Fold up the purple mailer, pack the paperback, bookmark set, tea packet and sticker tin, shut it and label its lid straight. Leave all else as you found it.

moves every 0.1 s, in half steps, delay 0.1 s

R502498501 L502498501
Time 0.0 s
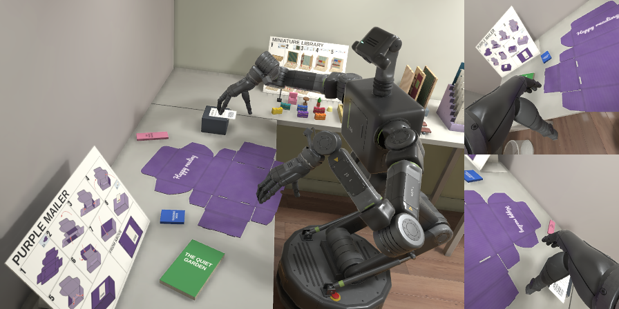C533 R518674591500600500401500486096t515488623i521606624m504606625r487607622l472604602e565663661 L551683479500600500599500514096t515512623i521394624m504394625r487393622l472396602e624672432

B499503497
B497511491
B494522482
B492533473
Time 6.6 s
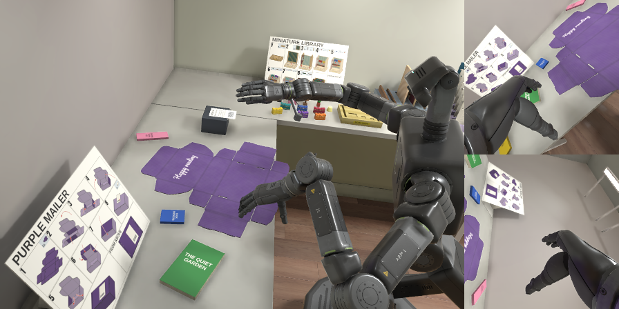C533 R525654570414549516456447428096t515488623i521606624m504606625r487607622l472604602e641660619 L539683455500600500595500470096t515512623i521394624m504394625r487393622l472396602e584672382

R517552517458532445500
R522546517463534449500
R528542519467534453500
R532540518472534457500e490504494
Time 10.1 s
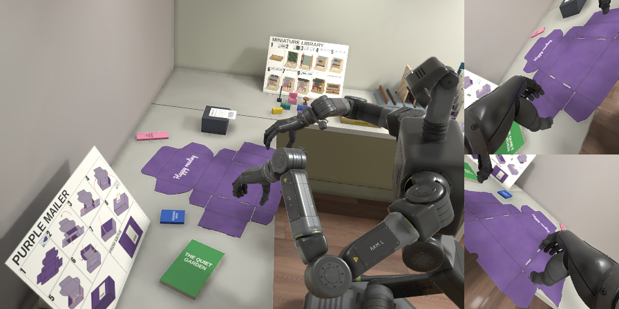C533 R560693552473596492405472490050t515515624i521580626m504580625r488579622l472583609e645675618 L531690486501600500572499431050t515485624i521420626m504420625r488421622l472417609e570680405

R528534416495474530500t500501500i500496500m500496500r500497500l500497500 L481518585502536501500t500499500i500504500m500504500r500503500l500503500
R527534417496476529500t500502500m500495500l500496500 L481518585502536501500t500498500m500505500l500503500
R528534416496476529500t500503500i500497500m500499500l500498500 L483518586502538501500t500497500i500503500m500501500
R525530426496478526500t500514498i500493499m500498499 L483518586502538501500t500501500i500501500m500501500
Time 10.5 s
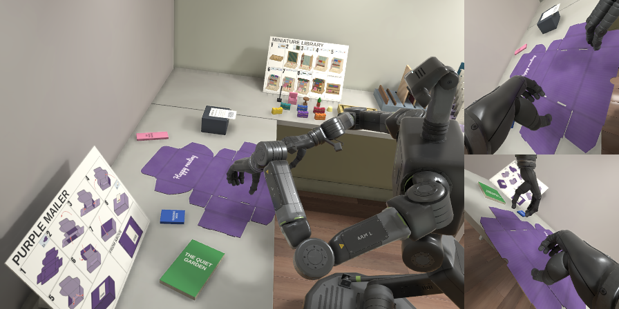C533 R565700535455588484415453475042t515519624i521576626m504577625r488577622l472578610e649687614 L527695504501600500551499414042t515481624i521424626m504423625r488423622l472421610e565681419

R522524439497482521500t500499500i500500499m500499500 L481518585502536501500t500501500l500501500
R513512464499488513500i500502500 L481516585502536501500
R505504486 L483518586502536501500m500501500
L483518586502538501500
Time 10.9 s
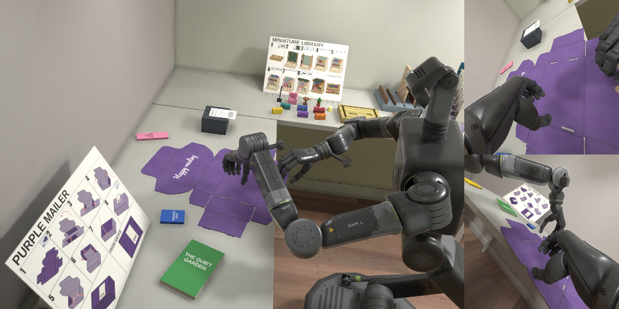C533 R567703527448583479423444468042t515519624i521576625m504576625r488576622l472578609e651693611 L523699522501600500527499404042t515482624i521425626m504424625r488423622l472422610e562680436

L481518585500538503500
L487522576500536503500
R503496500 L492530567502534501500
L499540547502528501500
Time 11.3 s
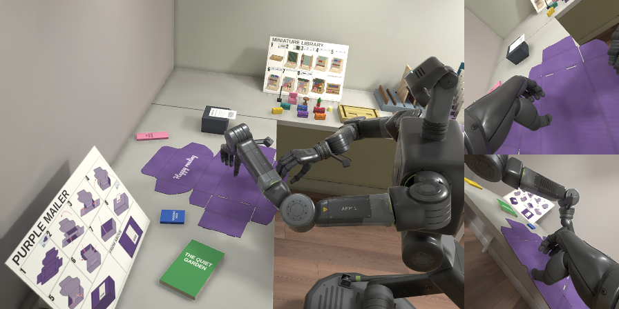C533 R567703527449583478423444468043t515518624i521576625m504576625r488576622l472578609e651693611 L520704538500600500501500400042t515482624i521425626m504424625r488423622l472422610e562675455

L504546525502520501500
L505542507
L501532498
L500526497500500500500
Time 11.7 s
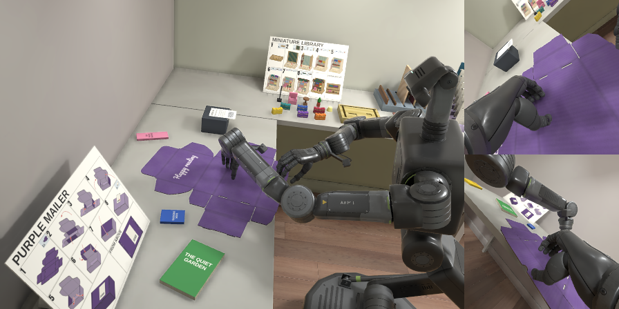C533 R568703527449583478423444468043t515518624i521576625m504576625r488576622l472578609e651693611 L520713542500600500492500400042t515482624i521425626m504424625r488423622l472422610e564677460

L501524498
L503524497i500499500
Li500498500
hold
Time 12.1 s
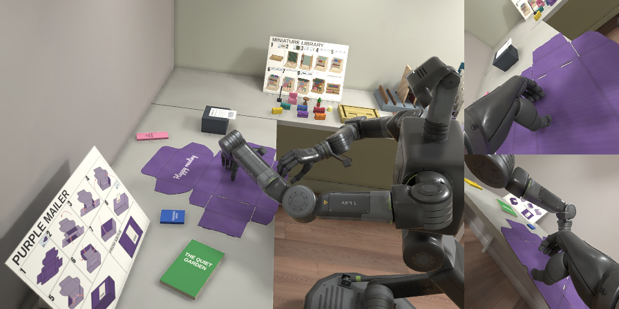C533 R568703527449583478423444468043t515518624i521576625m504576625r488576622l472578609e651693611 L520713542500600500492500400043t515483624i521426625m504425625r488423622l472422610e565676461

Lm500499500
Lt500498500i501497500
Li501496501
R498498499 Lt500497501
R496498499
Li501496501
Li500496500
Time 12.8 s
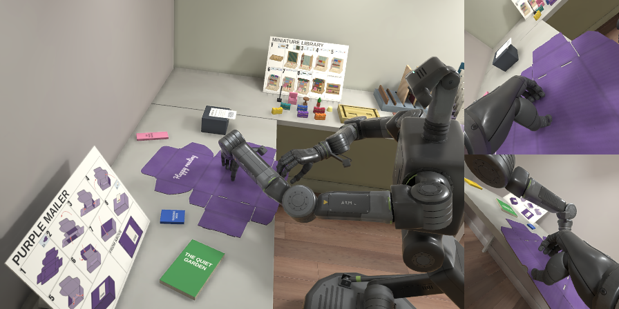C533 R567703527449583478423444468043t515518624i521576625m504576625r488576622l472578609e651693611 L520713542500600500492500400043t515483625i521426625m504424625r488423622l472422610e565676461

L501524496i500495500
hold
Lt500497500i500496501
R500512500
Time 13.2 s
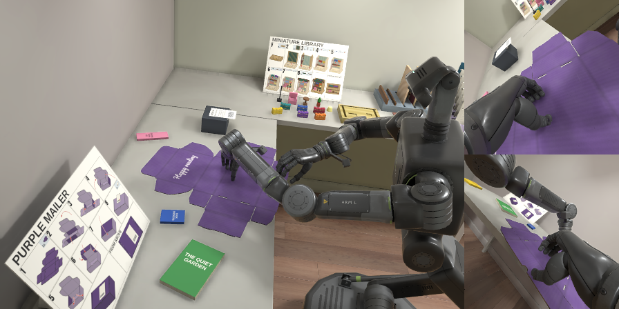C533 R567703527449583478423444468043t515518624i521576625m504576625r488576622l472578609e651693611 L520713542500600499492499400044t515483625i521424625m504424625r488423622l472422610e565676461

R499534502e517508499
R496552505
R496558505
R492546506
